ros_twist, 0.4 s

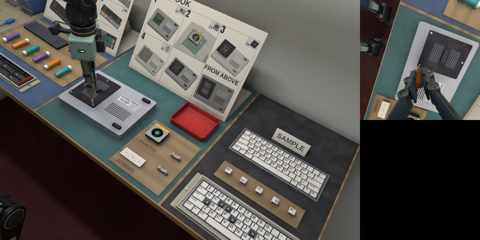R 464 -15 111, -1 0 -100, 80 61 -1, 11. Base. Camera 21 -596 739, 59 35 -73, 59 -80 9

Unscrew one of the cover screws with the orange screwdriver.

twist: {linear: {x: 0.002, y: 0.004, z: 0.019}, angular: {x: 0.00, y: 0.00, z: 1.39}}
gripper: {position: 0.006}
cmd_vel: {linear: {x: 0.000, y: 0.000}, angular: {z: 0.000}}
